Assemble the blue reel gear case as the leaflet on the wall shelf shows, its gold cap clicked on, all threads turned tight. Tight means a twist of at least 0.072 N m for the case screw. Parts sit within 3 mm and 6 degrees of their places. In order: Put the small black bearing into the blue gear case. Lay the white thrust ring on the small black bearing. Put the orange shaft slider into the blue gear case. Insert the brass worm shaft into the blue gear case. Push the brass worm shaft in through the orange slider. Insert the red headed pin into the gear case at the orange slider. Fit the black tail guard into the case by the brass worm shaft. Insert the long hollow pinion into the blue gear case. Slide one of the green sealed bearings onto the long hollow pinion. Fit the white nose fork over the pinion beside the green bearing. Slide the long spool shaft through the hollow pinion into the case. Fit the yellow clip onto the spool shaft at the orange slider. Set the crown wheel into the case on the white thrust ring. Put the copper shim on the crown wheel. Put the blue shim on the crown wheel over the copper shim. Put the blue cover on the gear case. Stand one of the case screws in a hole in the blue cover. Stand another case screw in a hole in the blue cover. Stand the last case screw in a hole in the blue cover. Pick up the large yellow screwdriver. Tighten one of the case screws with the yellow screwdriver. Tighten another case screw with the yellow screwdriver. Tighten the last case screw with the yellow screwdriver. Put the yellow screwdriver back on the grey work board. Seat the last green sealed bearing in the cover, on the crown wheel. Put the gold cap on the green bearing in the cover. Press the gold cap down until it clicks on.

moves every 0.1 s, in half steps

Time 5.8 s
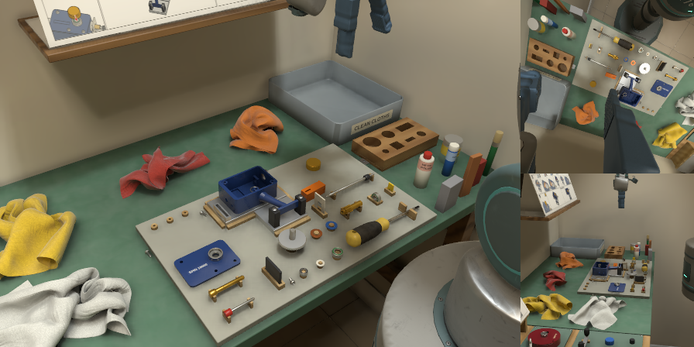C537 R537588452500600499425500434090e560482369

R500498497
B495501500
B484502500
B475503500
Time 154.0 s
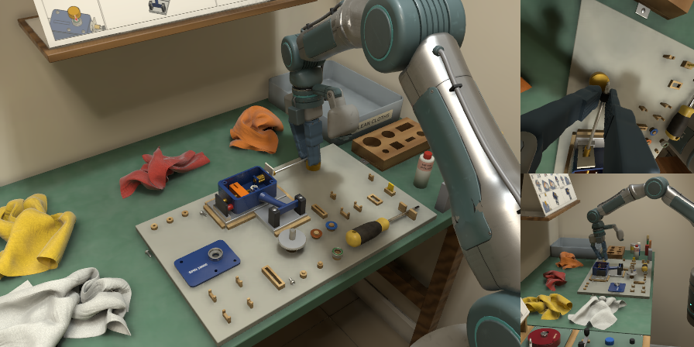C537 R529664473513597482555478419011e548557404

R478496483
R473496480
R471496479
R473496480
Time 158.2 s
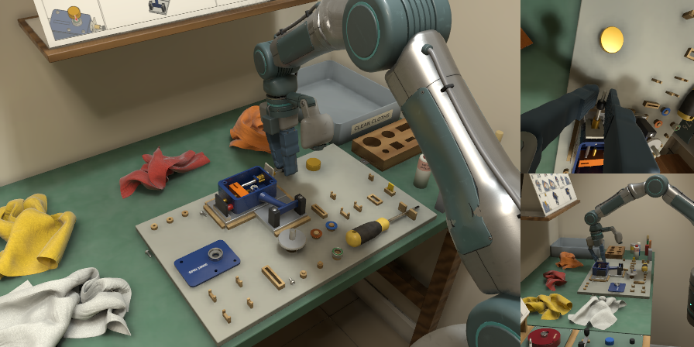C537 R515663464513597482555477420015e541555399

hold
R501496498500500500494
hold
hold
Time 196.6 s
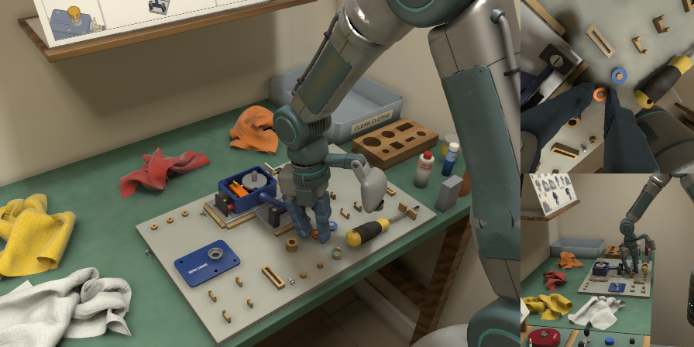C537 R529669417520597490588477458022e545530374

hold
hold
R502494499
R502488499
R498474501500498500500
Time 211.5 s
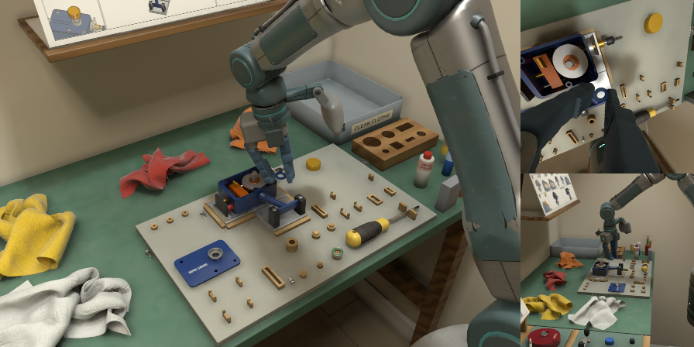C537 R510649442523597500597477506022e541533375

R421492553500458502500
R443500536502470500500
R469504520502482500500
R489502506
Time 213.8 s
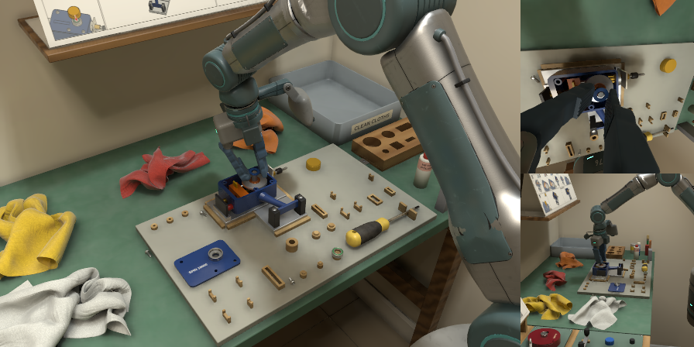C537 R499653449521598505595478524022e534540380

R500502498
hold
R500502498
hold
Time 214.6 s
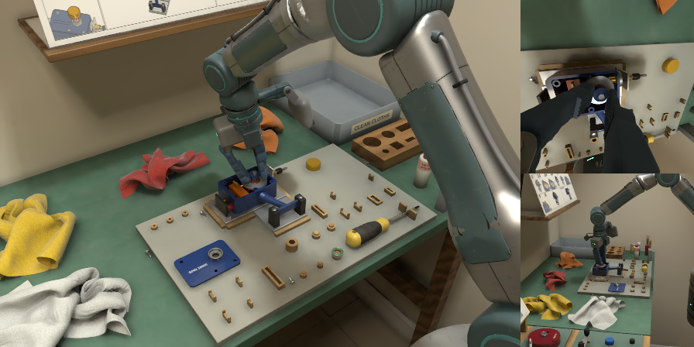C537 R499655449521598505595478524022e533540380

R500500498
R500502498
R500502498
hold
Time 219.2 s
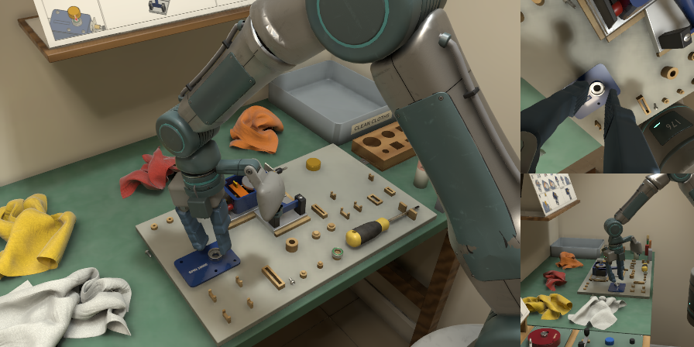C537 R481662404517598495595482474030e525534363

R502516501
R502522501498500501500
R502522499
R502516499
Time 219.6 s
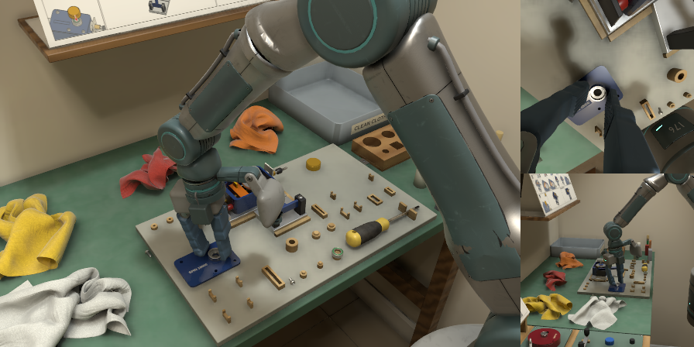C537 R481666404517598494595482474030e524536365

R502508499
hold
R500498500
R500498500500500500492
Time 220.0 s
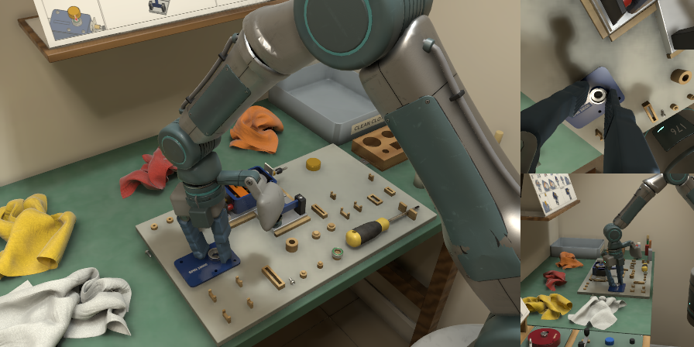C537 R481668404517598494595482474030e523537365

hold
hold
hold
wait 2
R504494499
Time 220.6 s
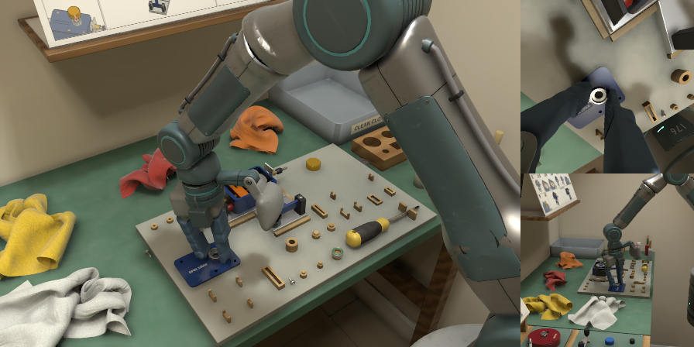C537 R481668404517598494595482474026e523537365

R504486501
R507472510
R511456522
R519440542
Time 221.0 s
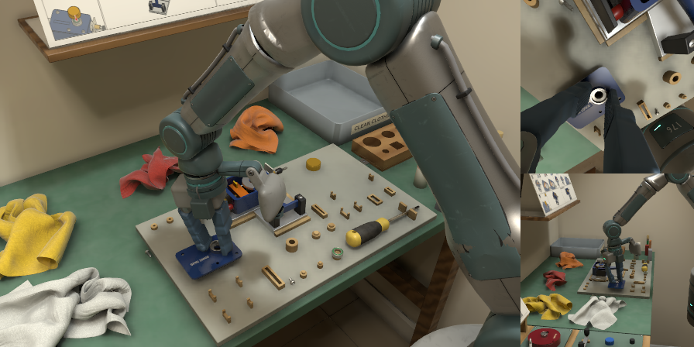C537 R482663406517598494595482474026e526535365

R527432563
R536438577
R538452587
R541464594502500499500
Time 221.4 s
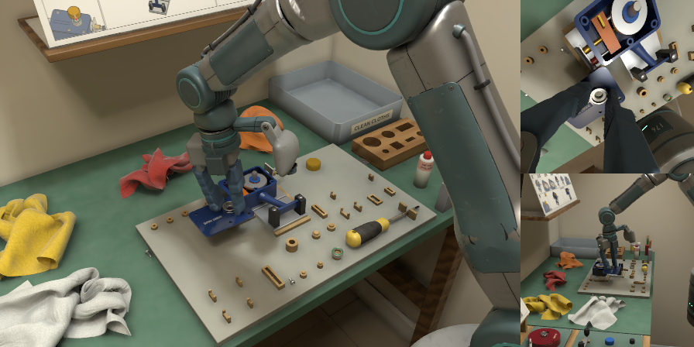C537 R488651421517598494595482474026e532533369

R544476599
R544484598
R541490590
R531492568
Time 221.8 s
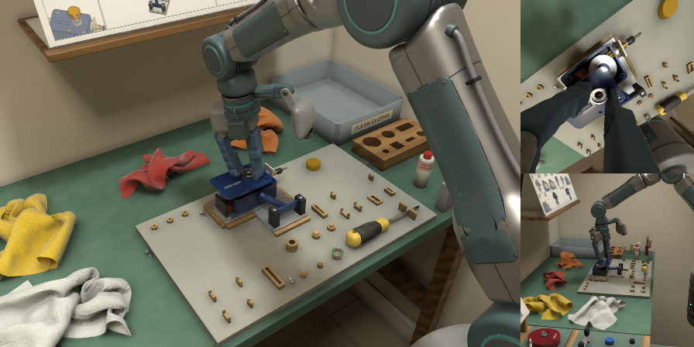C537 R496647440517598494595482474026e535538378

R520494544
R510496518
R503498503
hold
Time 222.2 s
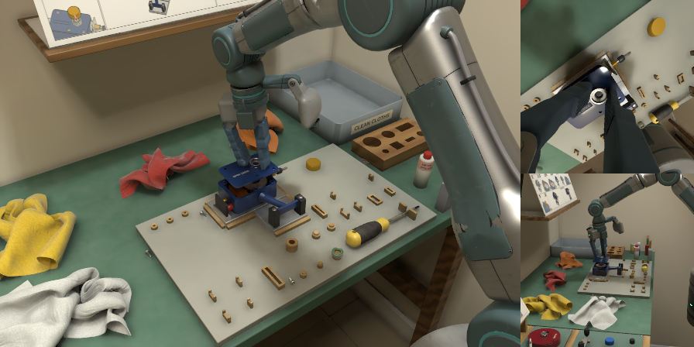C537 R500647448517598494595482474026e536539381

hold
hold
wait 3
R499500498
R499504496
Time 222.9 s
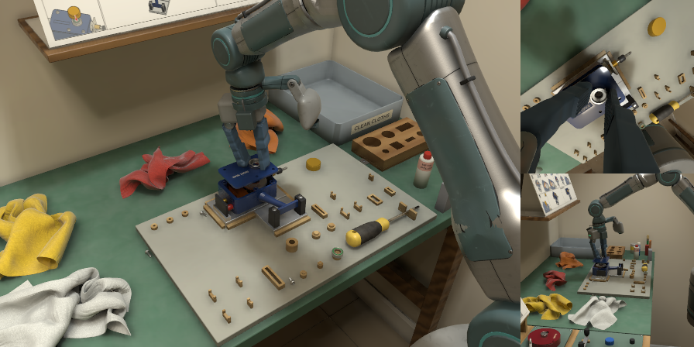C537 R500647448517598494595482474026e536539381

R499508496
R499506496
R499504498
hold
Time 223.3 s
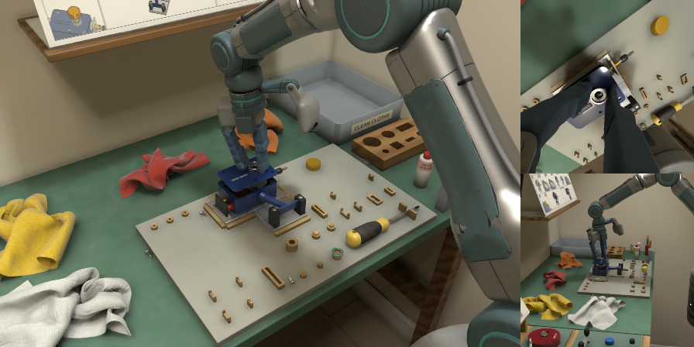C537 R499649448517598494595482474026e536540382

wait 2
R501498498
R501502498
R501504498
hold
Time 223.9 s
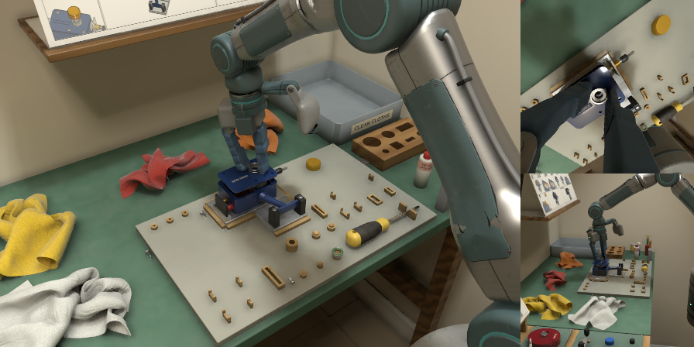C537 R499650448517598494595482474026e535540382

R501502498
R501502498
R499504498
R500502500
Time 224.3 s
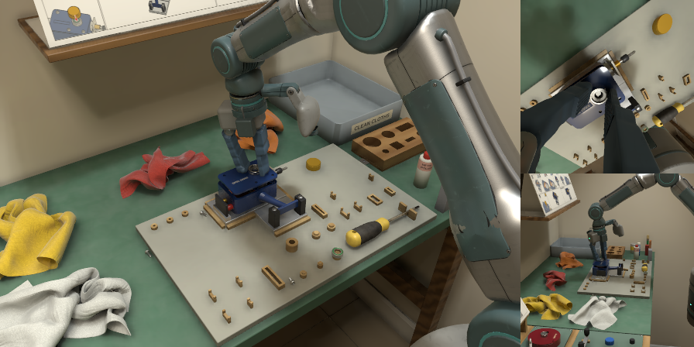C537 R499651448517598494595482474026e535541382

R499502498
R501502498
R501502498
R501502498
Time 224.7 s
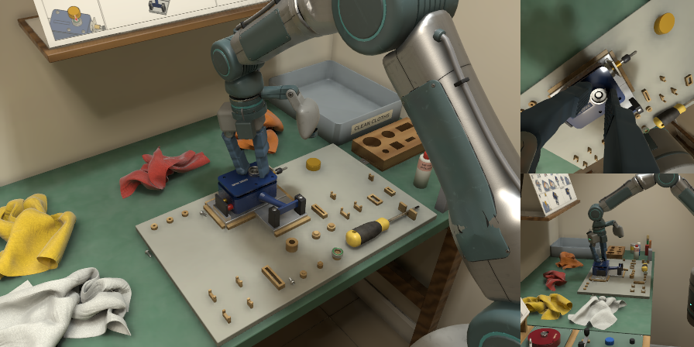C537 R499652448517598494595482474026e535541382

R501502498
R501504498
hold
R500502500
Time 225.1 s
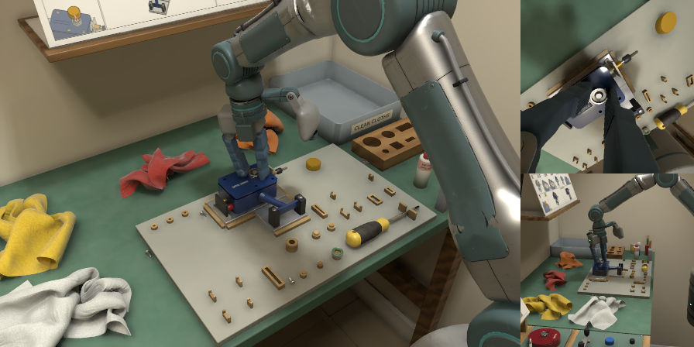C537 R499653448517598494595482474026e535542383

R499502498
R501504498
R501504498
R501504498
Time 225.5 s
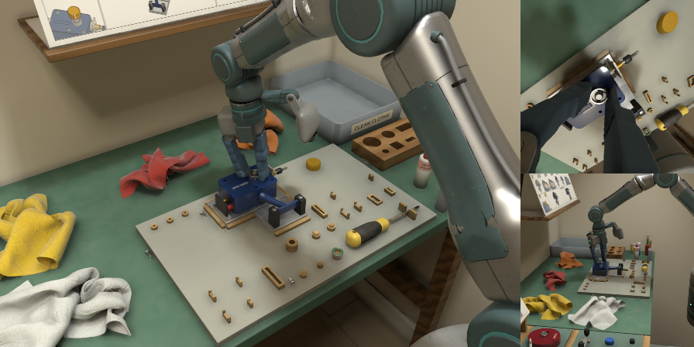C537 R499654448517598494595482474026e535542383

hold
R501498498
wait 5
R501498498500500500510
R501498498499500498505
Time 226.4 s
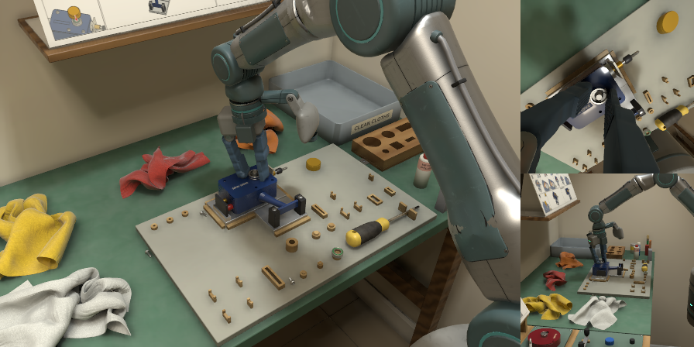C537 R499654448517598494595482474026e535542383

hold
hold
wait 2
R502498499
R502492499
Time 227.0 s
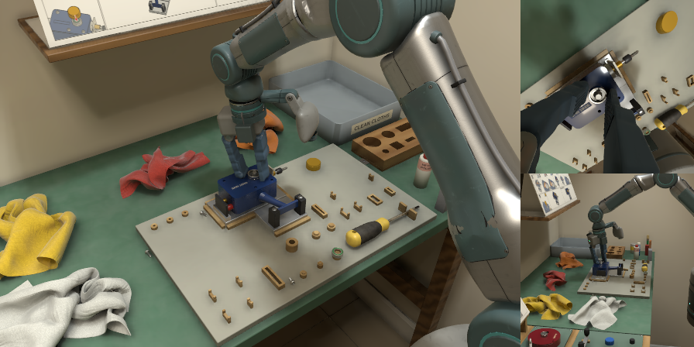C537 R499654448518598494595481474031e534542383

R502484499
R501474498
R501470498
R501474498
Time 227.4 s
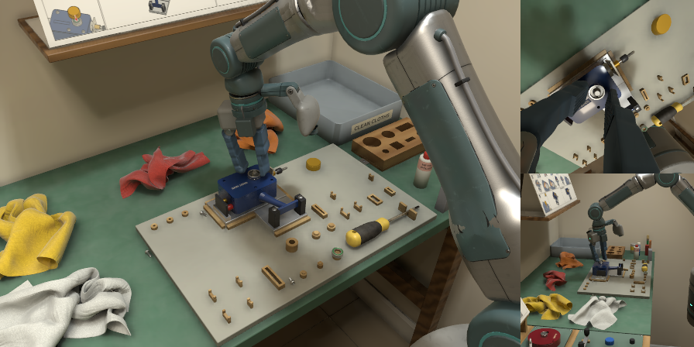C537 R500650448518598494595481474031e535541382

R501482498
hold
R499496498
hold
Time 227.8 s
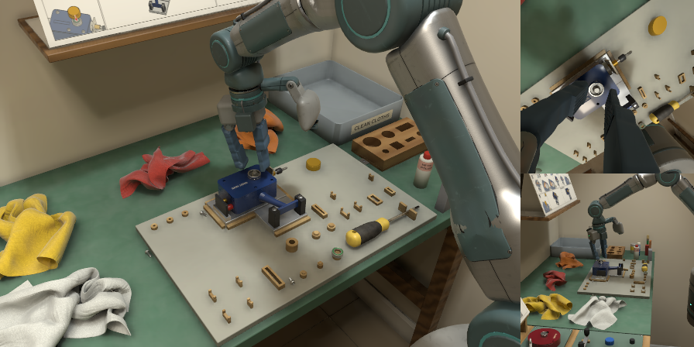C537 R500648448518598494595481474031e536540381

hold
hold
R487498491501494504489
R470500482502490506479
R441504469503482510500
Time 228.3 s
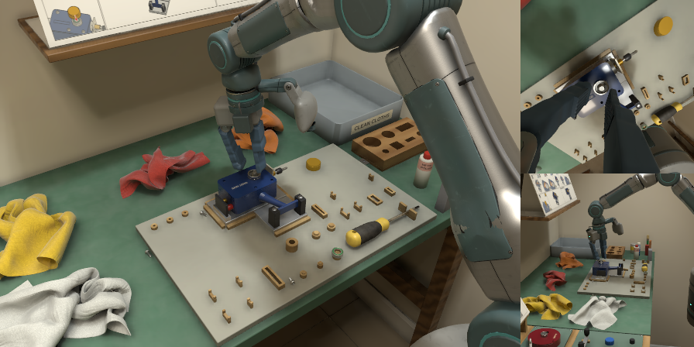C537 R498648447516599495596483476027e535539380

R419510459502474514492
R405516451502468518500
R407526452503468518500
R422540457503474514500
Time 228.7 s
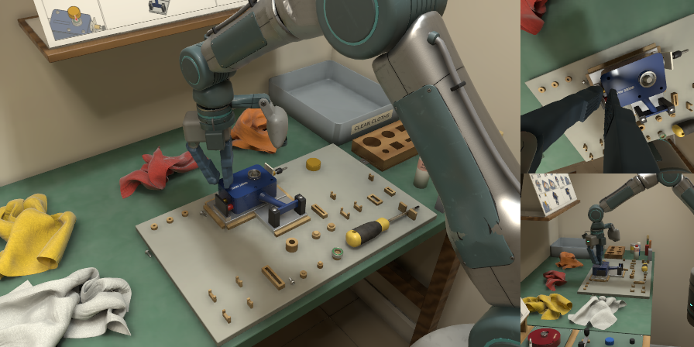C537 R478652437506600499600494498009e529540376

R439552468502480512500
R464548481500488508500
R484532491
R496514496
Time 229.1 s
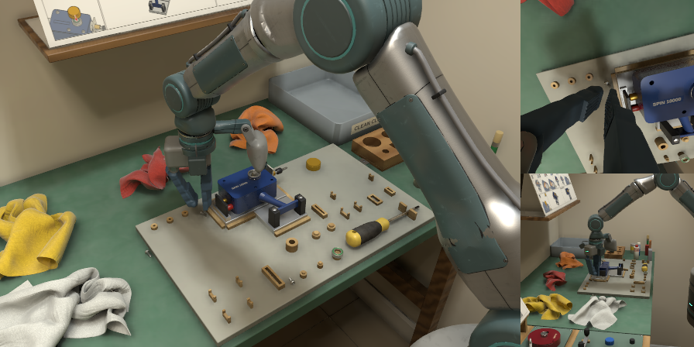C537 R469662433501600500600499507009e524543376

R500502496500500502500
hold
hold
R502498500
hold
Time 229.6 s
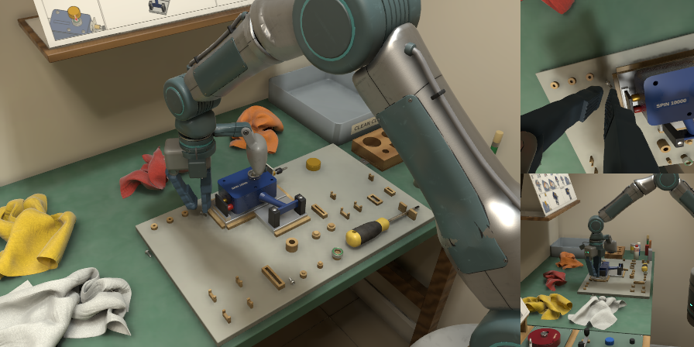C537 R469663433500600500600500507009e524543376

hold
hold
R500498504
R497502512
R492508522
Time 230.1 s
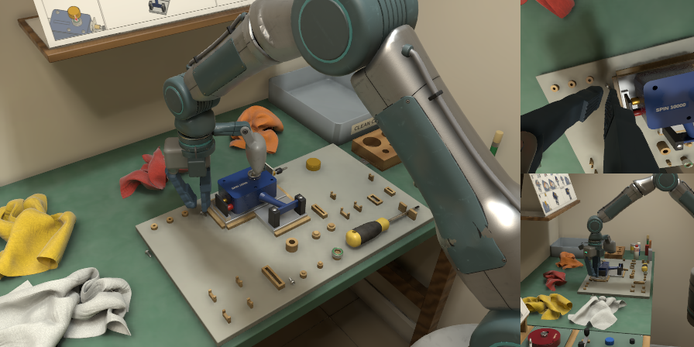C537 R469663434500600500600500507009e524544377

R488512527
R490514525
R493514518
R497510508
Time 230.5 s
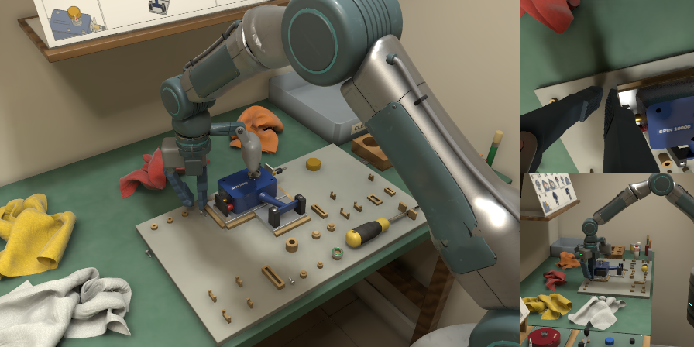C537 R466666439500600500600500507009e521549381

R500506502
hold
hold
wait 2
R500500498
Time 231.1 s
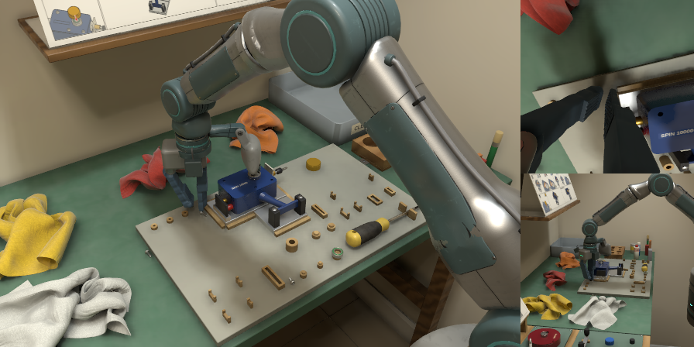C537 R466667439500600500600500507009e521550381

hold
R502500498
R502500500
hold
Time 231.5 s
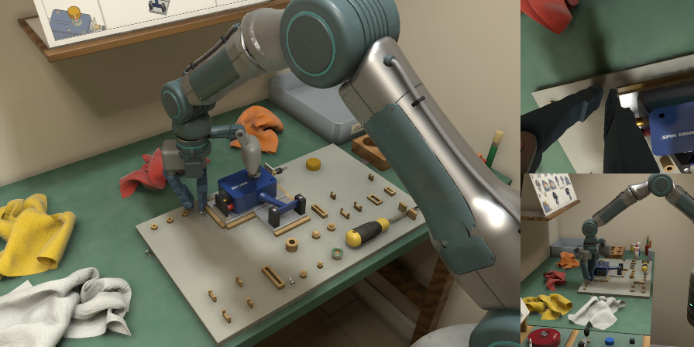C537 R466668439500600500600500507009e521550381

R502500498
R502500498
R502498498
hold
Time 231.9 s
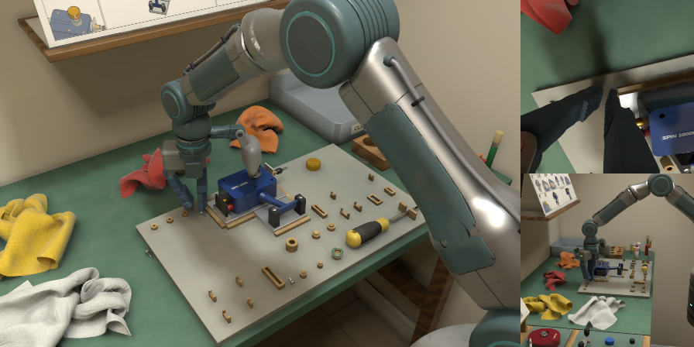C537 R466668439500600500600500507009e521550381

hold
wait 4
R500500496
R499500492
R497500488
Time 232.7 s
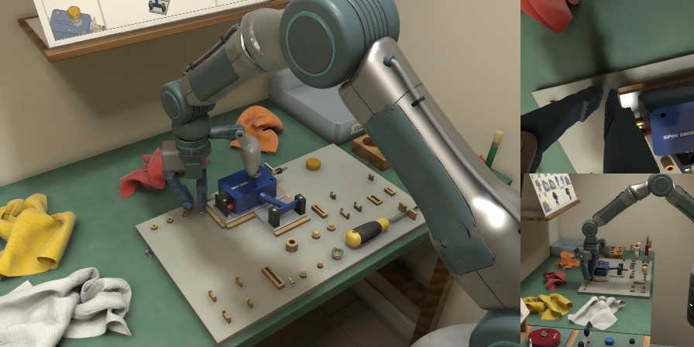C537 R466668439500600500600500507009e521550381

R495500488
R495498488
R497498486
R499498486
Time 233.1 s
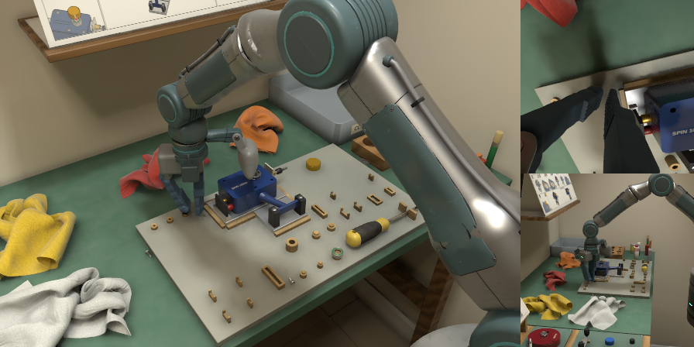C537 R465668436500600500600500507009e520550380

R499498486
R499498486
R499498484
R501500484
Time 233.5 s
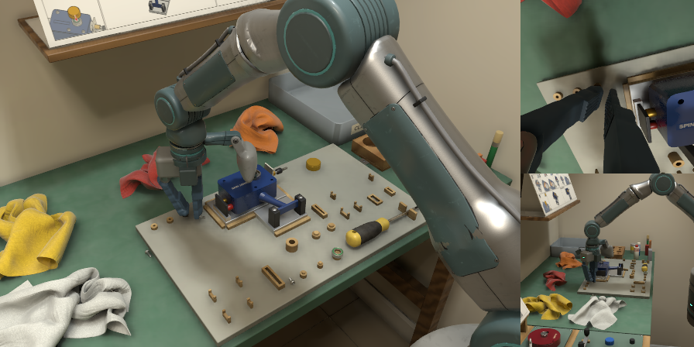C537 R464668434500600500600500507009e520548378

R503500486
R505500488
R505500486
R505500486
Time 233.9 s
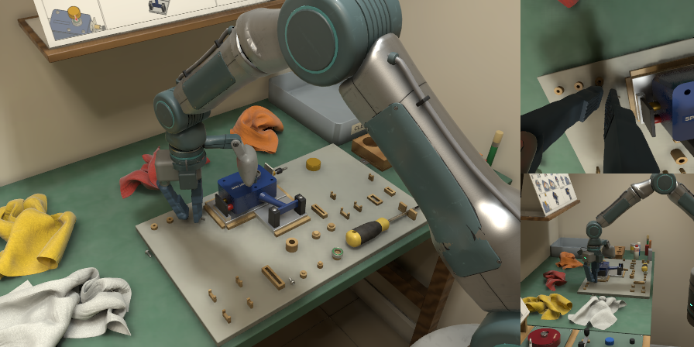C537 R465668431500600500600500507009e520547377

R505500486
R507500486
R509498487
R509498487
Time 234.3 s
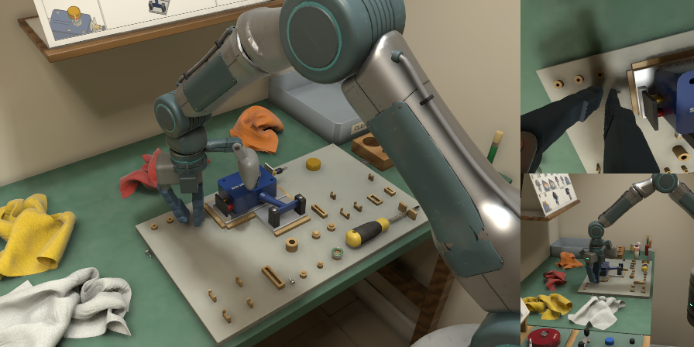C537 R465668428500600500600500507009e520546376

hold
R504496496
R502490498
R502484498
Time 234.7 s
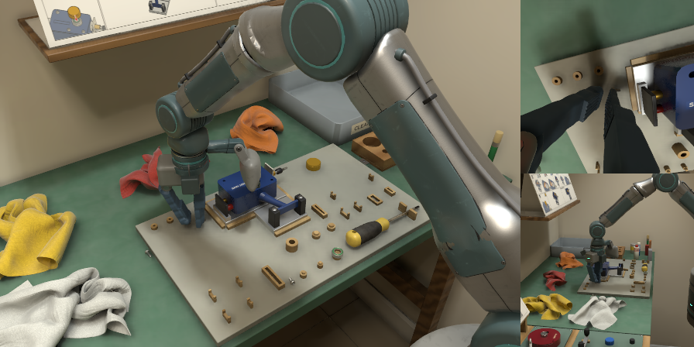C537 R466668427500600500600500507009e521545375

R500480498
R500478500
R500484500
R502492498
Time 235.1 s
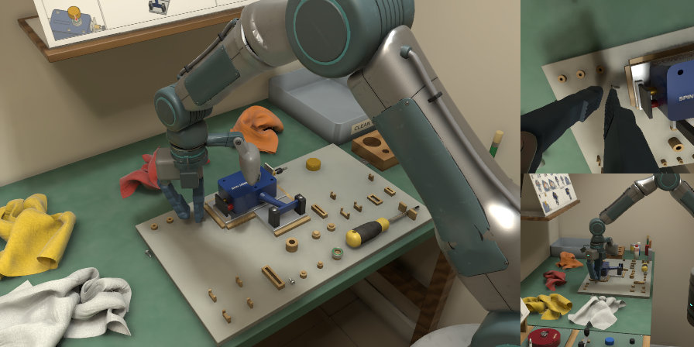C537 R466664427500600500600500507009e522543374

hold
hold
R502496500500508500500
R502496500500520500500
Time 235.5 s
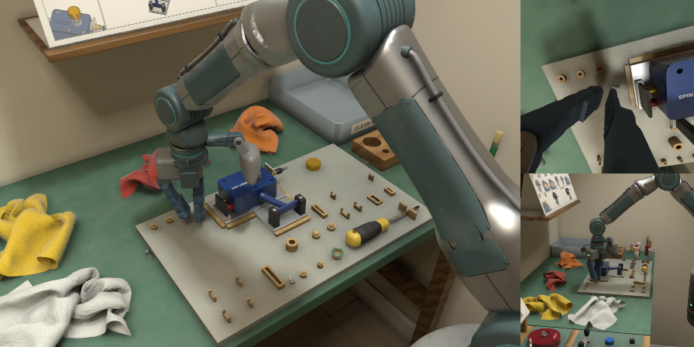C537 R466664427500600500600500507009e522543374

R500496500500538500500
R500494498500552500500
R500494498500560500500
R502494498500564500500
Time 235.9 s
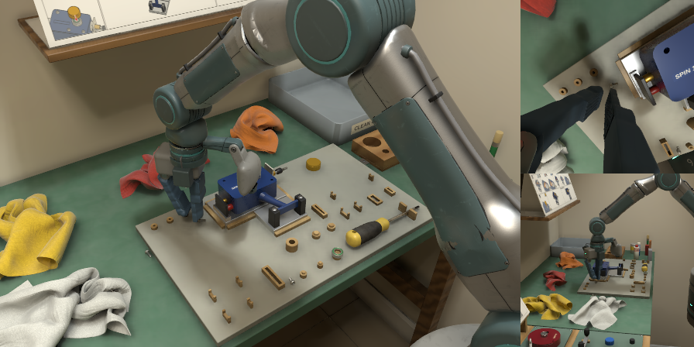C537 R466663427500600500596500471009e522543374

R501494498500564500500
R501494497500564500500
R500494500500562500500
R500496500500558500500
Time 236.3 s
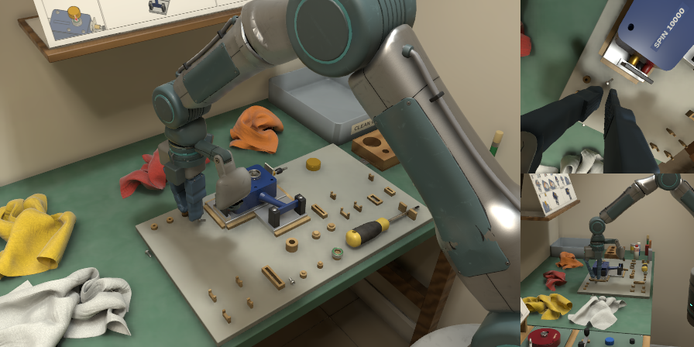C537 R466663427501600500573499431009e522543374

R501496499500544500500
R501496498500530500500
hold
hold
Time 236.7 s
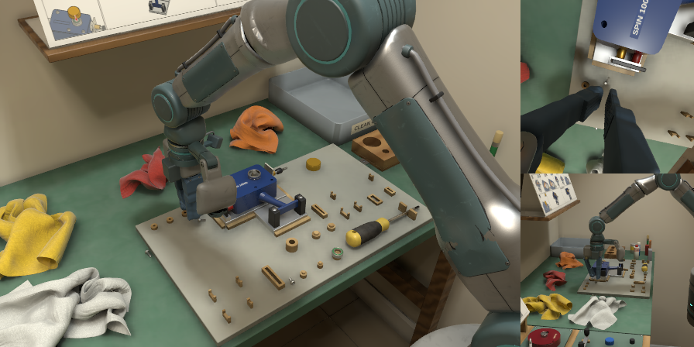C537 R466662427501600500554499416009e522543374

hold
hold
hold
R501498498500492500500
R503498499499480502500
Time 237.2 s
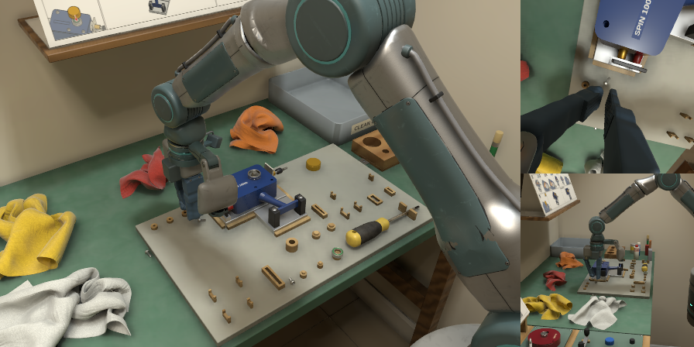C537 R465663427501600500558499418009e522543374

R506496499501462503500
R508496499502448501500
R510496498500440500500
R509498498500436500500
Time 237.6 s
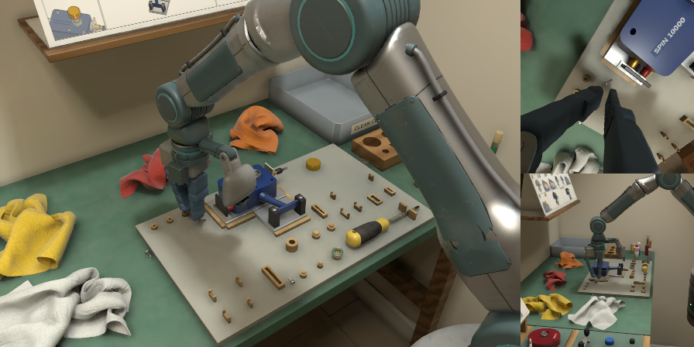C537 R467662427500600500584500446009e523542373

R509498499500436500500
R509498500500436500500
R508498499500438500500
R508498498502442499500
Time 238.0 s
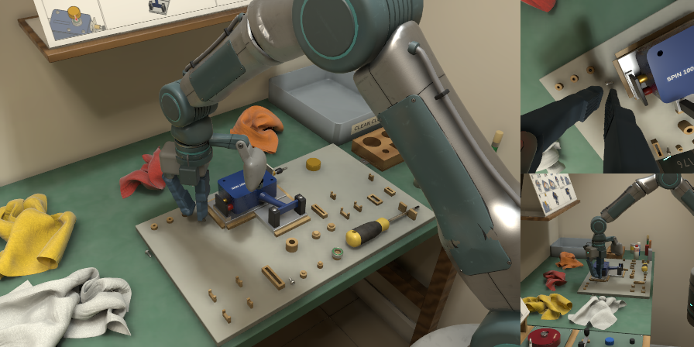C537 R468663427500600499599500484009e524542374

R508496499502456500500
R506496500500470500500
hold
R502498498500496500500
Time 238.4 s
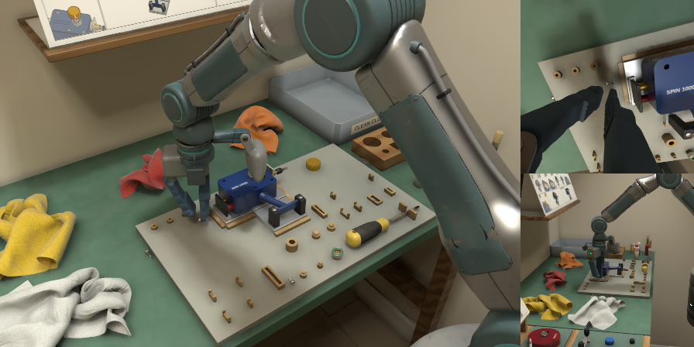C537 R469662427500600500600500508009e524541373

R500498498
hold
hold
hold
R500500504
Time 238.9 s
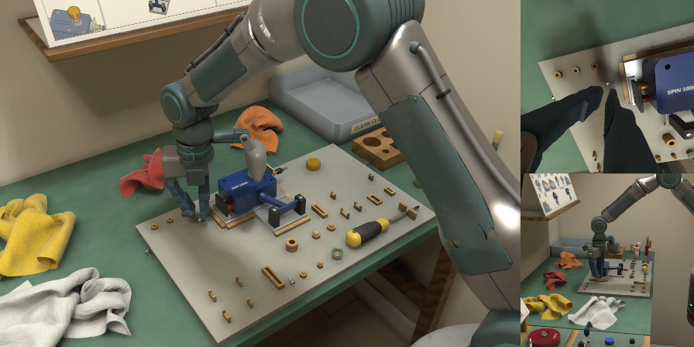C537 R469662427500600500600500508009e524541373

R495502510
R490506519
R486510527
R486514525
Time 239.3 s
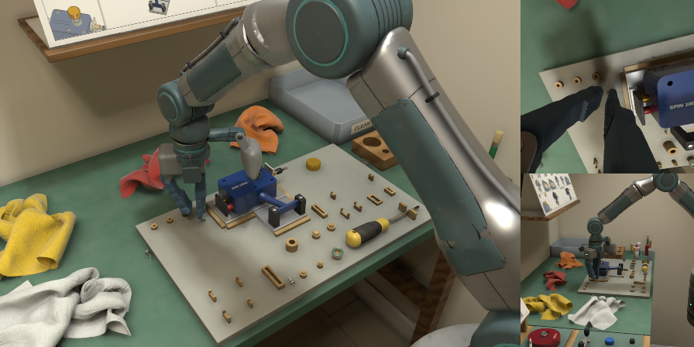C537 R466665432500600500600500508009e522545376

R488514519
R495510510
R500506502
R502502498
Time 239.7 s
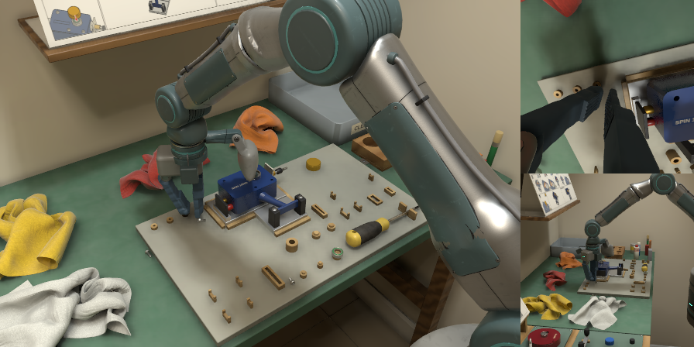C537 R465667434500600500600500508009e520548378

hold
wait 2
R500498500
hold
R500500500
